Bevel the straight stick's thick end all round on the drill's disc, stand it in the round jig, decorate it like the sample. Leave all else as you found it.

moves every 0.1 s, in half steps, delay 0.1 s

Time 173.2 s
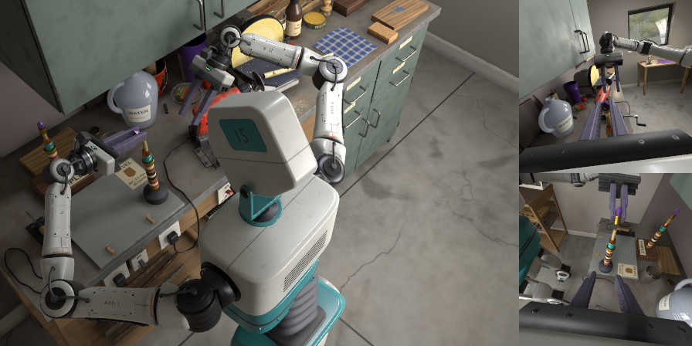C551 R456799537454574452428500569044e557768554 L427787512561526575578500437018e397798392

L498514498
L500510500
L502506502
L504502506
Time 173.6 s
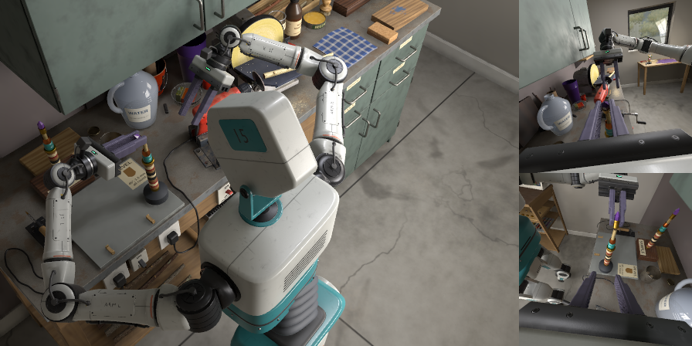C551 R456799537454574452428500569044e557768554 L426790512561526575578500437018e397800392

L506500508
L508500508498500502500
L506500506490500510500
L506502506480500518500
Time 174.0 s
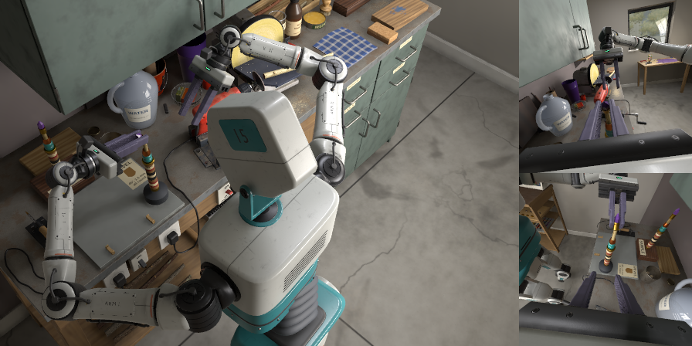C551 R456799537454575452428500569044e557768554 L428790513561527575578500437018e397799393

L504502506474500522500
L504504504472500522500
L504504504474500522500
L502504504474500522500
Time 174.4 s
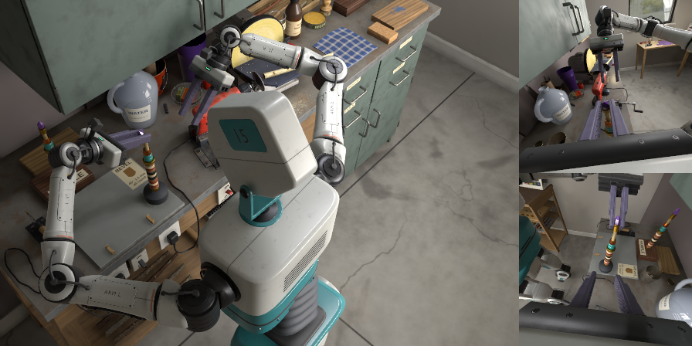C551 R456799537454575452428500569044e557768554 L429791514554551567577500437018e398784401

L502504502474498522500
L502504502476498522500
L498504498484500514500
L496504496
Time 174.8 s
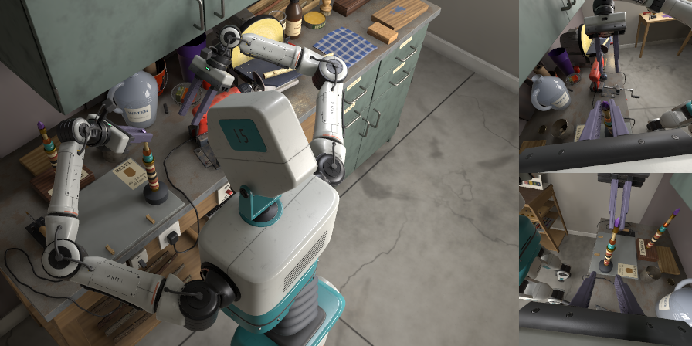C551 R456799537454575452428500569044e557768554 L429792515546569557578500437018e400775407

hold
hold
hold
L500506500
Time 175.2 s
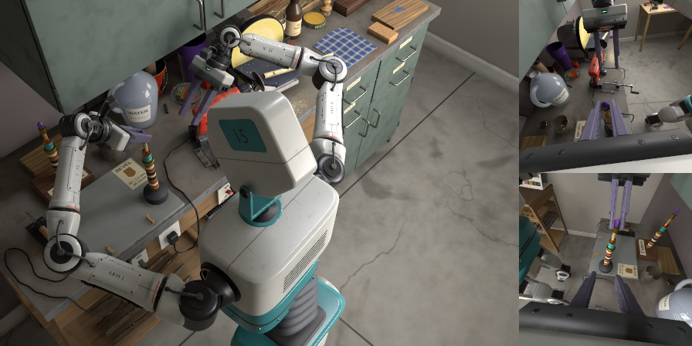C551 R456799537454575452428500569044e557768554 L429792514544571555578500437018e401774408

L498512498
L498514498
L500512498500500500516
L500508500
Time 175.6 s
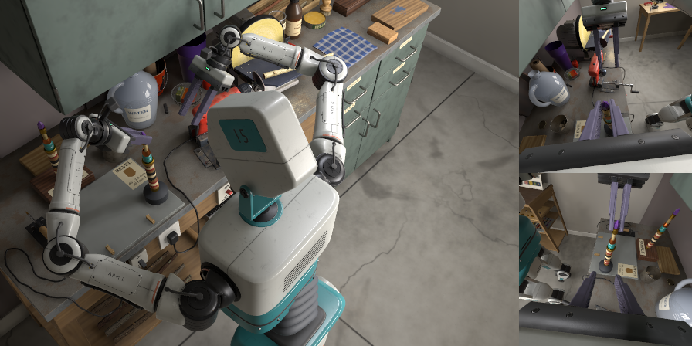C551 R456799537454574452428500569044e557768554 L428794514544571555578500437018e400775408

hold
hold
hold
hold
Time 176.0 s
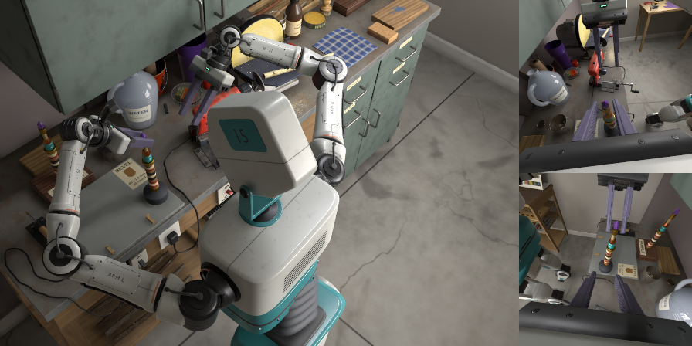C551 R455799537454574452428500569044e557768554 L428795514544571555578500437034e400776407

L498498498
L488496486
L476494470500500500536
L464492456502500498500
L457492448506500496500
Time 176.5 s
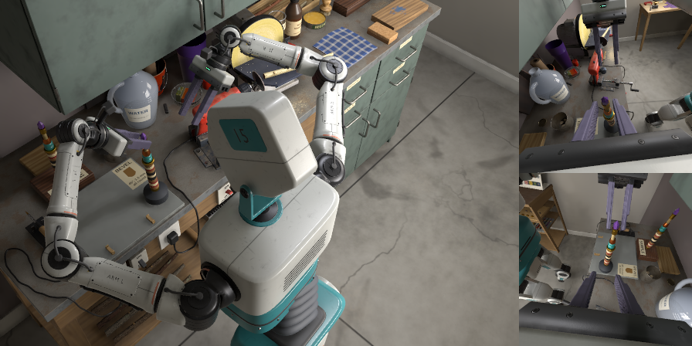C551 R456799537454574452428500569044e557768554 L426795511544571555578500437034e399776405

L451490439512500490500
L449486435518500484500
L451484439522500480500e493540422
L457486446522502482500e497532436
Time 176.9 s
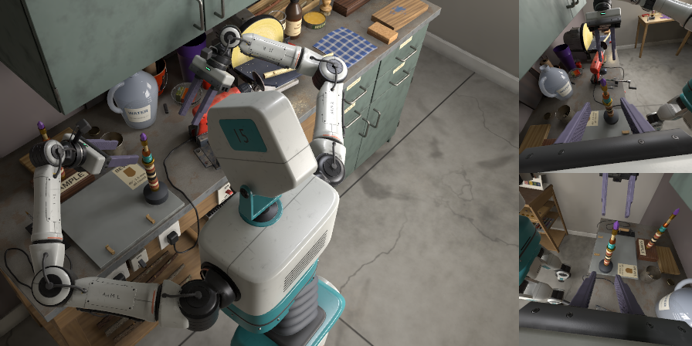C551 R456799537454574452428500569044e557768554 L415792498549562561578501437070e396782390

L466490460516502486500
L478494474510500490500
L488498486506500494500
hold
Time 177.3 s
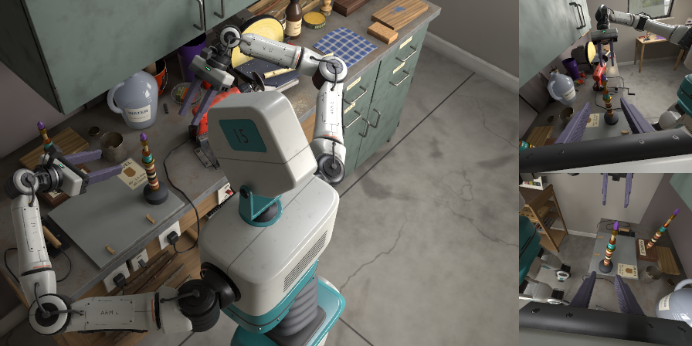C551 R456799537454574452428500569044e557768554 L408790489555548568578500437070e396788379

hold
L500498500
hold
L500500500
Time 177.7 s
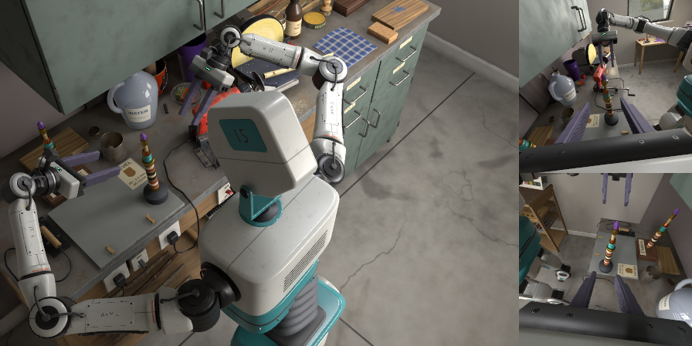C551 R456799537454574452428500569044e557768554 L407790488555547569578501437070e396789378

hold
hold
hold
hold
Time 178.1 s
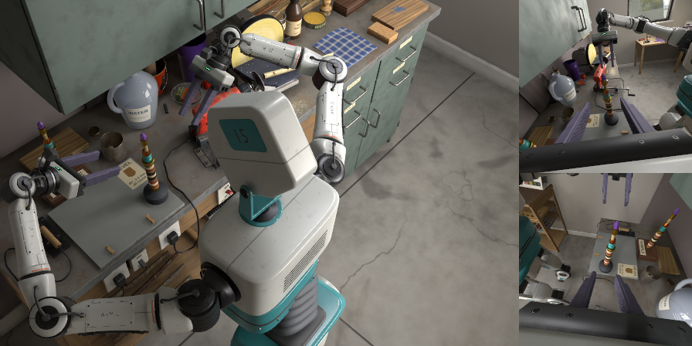C551 R456799537454574452428500569044e557768554 L407790488555547569578501437070e396789378

hold
hold
hold
hold
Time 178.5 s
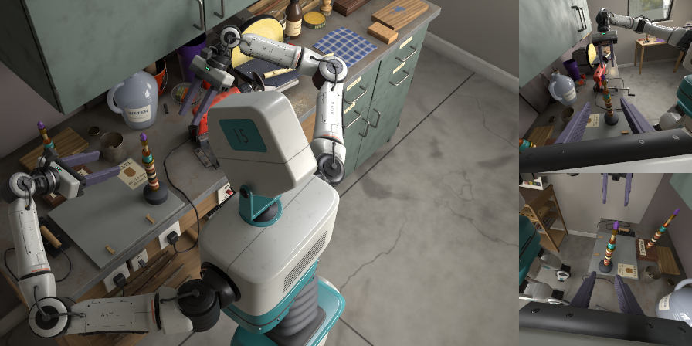C551 R456799537454574452428500569044e557768554 L407790488555547569578501437070e396789378

done
